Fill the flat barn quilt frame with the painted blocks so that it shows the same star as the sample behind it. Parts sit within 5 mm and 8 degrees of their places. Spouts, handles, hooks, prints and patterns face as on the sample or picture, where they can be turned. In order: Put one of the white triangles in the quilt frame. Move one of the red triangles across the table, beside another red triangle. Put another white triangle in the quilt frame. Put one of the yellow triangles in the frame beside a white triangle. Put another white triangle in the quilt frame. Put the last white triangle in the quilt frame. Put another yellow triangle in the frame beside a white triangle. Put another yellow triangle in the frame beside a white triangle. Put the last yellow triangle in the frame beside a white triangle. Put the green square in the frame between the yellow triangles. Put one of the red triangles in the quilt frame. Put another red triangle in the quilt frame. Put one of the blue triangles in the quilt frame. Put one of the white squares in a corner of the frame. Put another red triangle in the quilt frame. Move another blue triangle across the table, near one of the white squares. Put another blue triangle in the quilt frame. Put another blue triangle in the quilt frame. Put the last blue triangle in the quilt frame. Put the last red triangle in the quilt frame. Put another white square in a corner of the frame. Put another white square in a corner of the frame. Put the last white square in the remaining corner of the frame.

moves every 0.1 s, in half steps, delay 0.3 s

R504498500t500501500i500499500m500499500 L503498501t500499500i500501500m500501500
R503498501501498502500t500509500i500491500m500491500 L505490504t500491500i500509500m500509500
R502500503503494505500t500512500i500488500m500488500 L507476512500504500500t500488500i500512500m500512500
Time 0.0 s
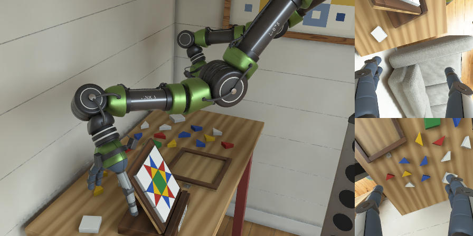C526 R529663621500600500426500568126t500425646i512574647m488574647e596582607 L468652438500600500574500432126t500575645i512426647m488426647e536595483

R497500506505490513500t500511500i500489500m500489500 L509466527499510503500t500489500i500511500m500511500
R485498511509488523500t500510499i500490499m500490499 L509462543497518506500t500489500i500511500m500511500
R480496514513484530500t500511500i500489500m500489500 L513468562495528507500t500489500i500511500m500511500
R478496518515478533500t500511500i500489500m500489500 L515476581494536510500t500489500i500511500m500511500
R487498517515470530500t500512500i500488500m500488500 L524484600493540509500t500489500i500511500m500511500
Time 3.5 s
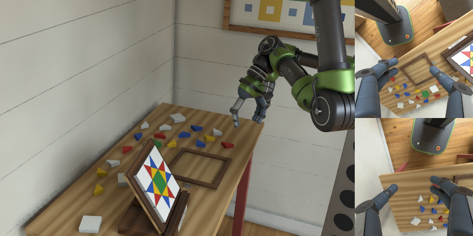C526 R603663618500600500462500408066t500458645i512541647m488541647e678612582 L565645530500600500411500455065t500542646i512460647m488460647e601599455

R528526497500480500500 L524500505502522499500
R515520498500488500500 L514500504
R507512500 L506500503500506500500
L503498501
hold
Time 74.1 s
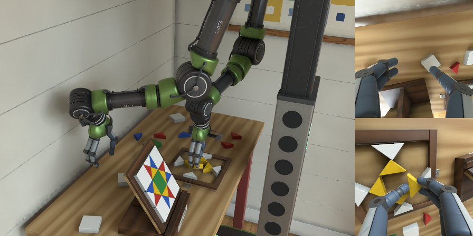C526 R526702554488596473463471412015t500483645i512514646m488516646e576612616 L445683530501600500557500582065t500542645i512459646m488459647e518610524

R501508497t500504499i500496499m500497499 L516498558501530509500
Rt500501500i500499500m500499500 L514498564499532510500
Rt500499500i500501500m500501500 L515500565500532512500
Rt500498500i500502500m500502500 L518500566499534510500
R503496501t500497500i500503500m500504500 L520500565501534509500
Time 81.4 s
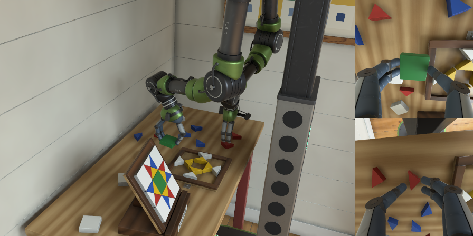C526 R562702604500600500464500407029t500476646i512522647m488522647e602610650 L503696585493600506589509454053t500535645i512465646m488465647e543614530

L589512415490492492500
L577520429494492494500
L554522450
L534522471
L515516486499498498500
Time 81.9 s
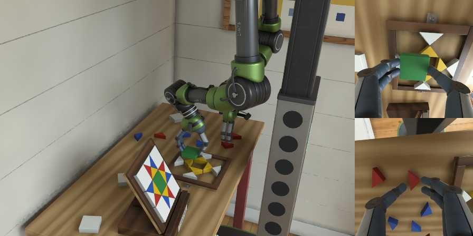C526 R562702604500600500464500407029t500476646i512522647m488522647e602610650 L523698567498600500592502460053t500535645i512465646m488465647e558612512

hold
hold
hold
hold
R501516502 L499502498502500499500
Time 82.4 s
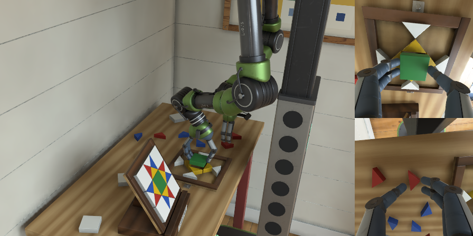C526 R562702604500600500464500407029t500476646i512522647m488522647e602610650 L529701562500600500593500463053t500535645i512465646m488465647e561610507

R499532503 L499506498502500496500
R498540504 L497510499
R499536503t500505500i500496500m500496500 L500512500
R500526500t500506500i500495500m500495500 L500512500
R500516500i500495500m500495500 L500510500
Rt500506500i500495500m500495500 L500506500
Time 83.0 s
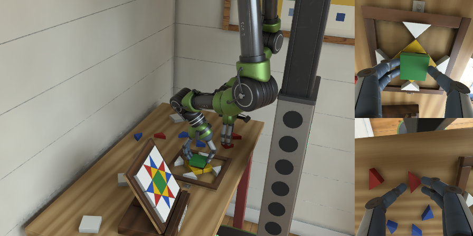C526 R561706605500600500464500407029t500476646i512522647m488522647e601610649 L529702561501600501593499463053t500535645i512465646m488465647e561610507

Ri500495500m500495500
Rt500503499i500498499m500498499
Rt500506497i500496498m500496498 Lt500495500i500504500m500504500
Rm500496498 L500500500t500498500i500501500m500501500
Rt500507497i500494498m500494498 Lt500501500i500499500m500499500
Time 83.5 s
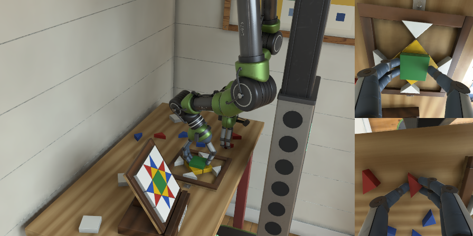C526 R561710605500600500464500407016t500483646i512517647m488517647e600611648 L529704561502600500593499463053t500535645i512465646m488465647e561610508

Rt500506498 Lt500502500i500498500m500498500
Lt500503500i500497500m500497500
Lt500504500i500496500m500496500
Lt500504500i500496500m500496500
hold
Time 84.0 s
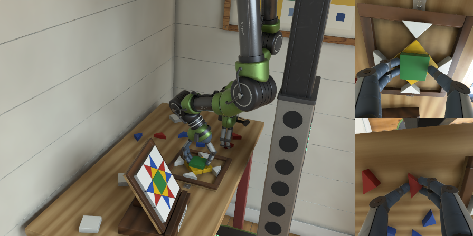C526 R561710605500600500464500407015t500484645i512516646m488517646e600611648 L529704561502600501593499463056t500537645i512464647m488464647e561610508

Lt500502500
hold
R502496499
R502484499
R499468498500496500500 L502498499
R491446493497488502500 L502484499
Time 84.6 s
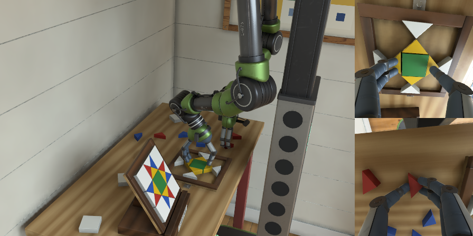C526 R561710605500600500464500407015t500484645i512516646m488517646e600611648 L529704561502600501593499463065t500542645i512460646m488460647e561610508

R483434487495478503500 L500470500500498500500t500496500i500504500m500504500
R474440480490468503500 L488460500500488500500t500488500i500512500m500512500
R468456477490460503500 L474460499500476500500t500488500i500512500m500512500
R465474476488456503500 L460470498500464500500t500488500i500512500m500512500
R463488473488454503500 L452482498500456500500t500498500i500501500m500501500
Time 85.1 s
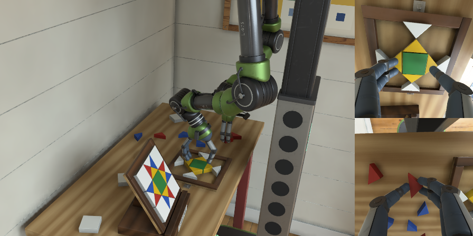C526 R560701603499600498471498404015t500484645i512516646m488517646e602610650 L529701562501600501593499463062t500540645i512461647m488461647e562610508

R463496473487454501500 L448492498500452500500t500495499i500504499m500504499
R463498473488454500500 L448496498498450501500t500495500i500505500m500505500
R463500473488454500500 L448498498498450501500t500496499i500503499m500504499
R464500475488454500500 L446500499499450503500t500498500i500502500m500502500
R463500476487454498500 L448500498499452503500t500499500i500501500m500501500
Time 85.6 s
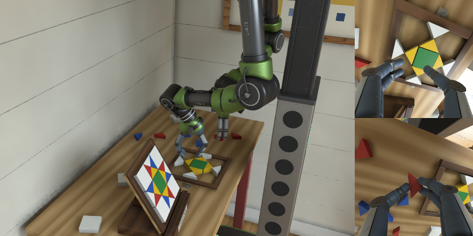C526 R552697598501599489503489401015t500484645i512516646m488517646e603610650 L520696561502600501599498490038t500528645i512472646m488472646e564610511

R461500474486454496500 L448500498498452501500t500496500i500503500m500503500
R460500472486454496500 L448500498500452500500t500500501i500500501m500501500
R462500471488454495500 L448500498500450500500t500497499i500503499m500503499
R463500473488454495500 L448500498500450500500t500501500i500501500m500500501
R462498471490454494500 L446498499498450501500t500501500i500501500
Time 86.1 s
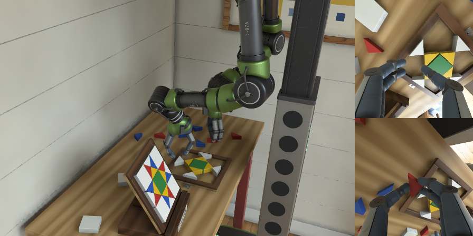C526 R545697592508598481535480408015t500484645i512516646m488517646e602611647 L509696561501600500597499525029t500523645i512477646m488477646e563611517

R463500473490454494500 L447498496498452501500m500499501
R462498471489454493500 L448498498498452501500
R463500473490454492500 L448498498500450500500
R460500472490454492500 L448500498500450500500
R463504473492454491500 L448504498500450500500
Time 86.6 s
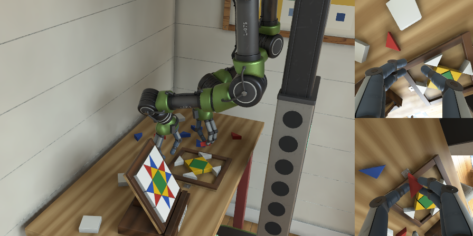C526 R537697586519596478561471427015t500484645i512516646m488517646e599612641 L498696560501600500582499558029t500523645i512477646m488477647e560612522

R463506473492456491500 L448508498498452501500
R467512475493460492500 L453514500499456503500
R471516478495466491500 L462522499498464501500
R481518483497474495500 L474524499501474502500
R488518491498484497500 L486524499500484500500
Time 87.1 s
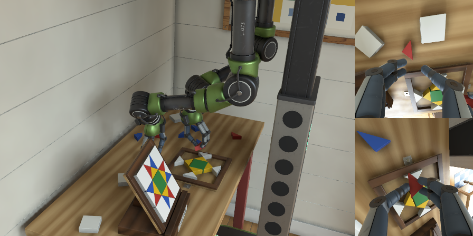C526 R529698580533592480579462452015t500484645i512516646m488517646e591613633 L486697560501600500556500583029t500524645i512477646m488477647e555613524

R495514496 L495516499
hold
R502502499500498500500
hold
hold
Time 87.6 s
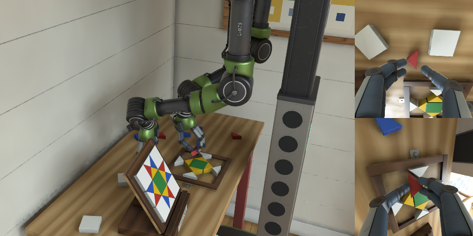C526 R526701578539591484584458465015t500484645i512516646m488517646e585614628 L482702560501600500543500590029t500524645i512477646m488477647e551613526

L501500502
hold
hold
R503502501 L496508500501498502500
R503506501 L491516501
R503514501502500499500 L494522501
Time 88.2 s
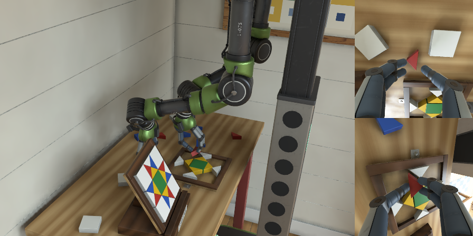C526 R526701578539591484584458466015t500484645i512516646m488517646e584614628 L481702560501600500543500590029t500524645i512477646m488477647e551613526

R502520499 L498526501
R502522499 L500528500
R504520500 L500528500t500496500i500504500m500505499
R508514498 L500522500i500510500m500506499
R511508498t500504499i500496499m500495499 L503514501t500496500i500504500m500506500
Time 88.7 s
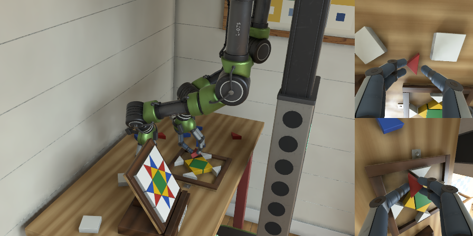C526 R526704578540591485584458465015t500484645i512516646m488517646e583614627 L480706560501600500542500591029t500524645i512477646m488477647e549614526

R511502498t500501500i500499500m500498500 Lt500496500i500505500m500505500
R507500500t500499500i500501500m500501500 Lt500496500i500503500m500504500
Rt500498500i500502500m500502500 Lt500496500m500504500
Rt500497500i500504500m500504500 Lt500498499i500501499m500502499
Rt500496500i500505500m500505500 Lt500496498i500503498m500504498
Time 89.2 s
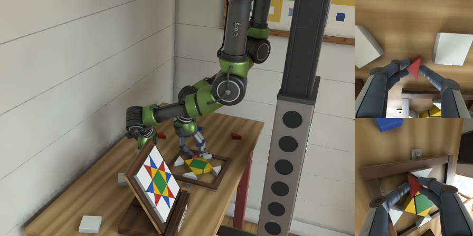C526 R527706577540591485584458465016t500484645i512517647m488517647e583614627 L480710560500600500542500591018t500519645i512484646m488483647e547614527

Rt500495500
Lt500494498i500504499m500506498
hold
Lm500505499
hold
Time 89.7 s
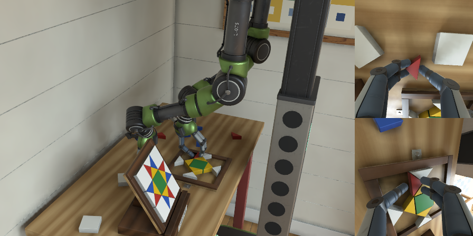C526 R527706577540591485584458465027t500478646i512522647m488522647e583614627 L480710560500600500542500591016t500518645i512485646m488484646e547614527

hold
R503498501
R503484501
R502468503501502502500 L502498499
R504454519500512504500 L503488501
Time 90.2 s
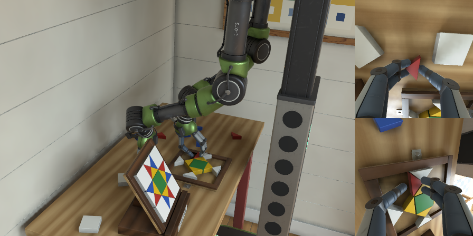C526 R527706577540591485584458465029t500477646i512522647m488523647e583614627 L480710560500600500542500591016t500517645i512485646m488484647e547614527

R507450535502524508500 L504474500
R508460553505534509500 L514456501498500504500
R508474565506542510500 L529444502495500503500
R509486571509546511500 L549440504491500505500
R509494574509548511500 L570446505489498504500
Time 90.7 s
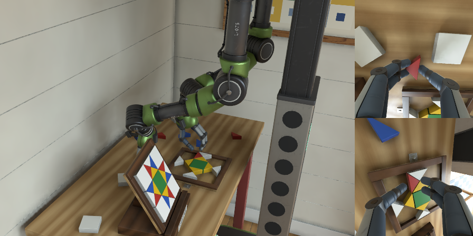C526 R527698582535592482581461456029t500477646i512522647m488523647e589614632 L480707560500600500542500591016t500517645i512485646m488484647e549614526

R509496574511548510500 L586460505485498506500
R509498571511548510500 L595476507483498507500
R509498571513548511500 L599488507483498507500
R508500572512546509500 L601496506483498507500
R508500572514546508500 L601498506483498507500
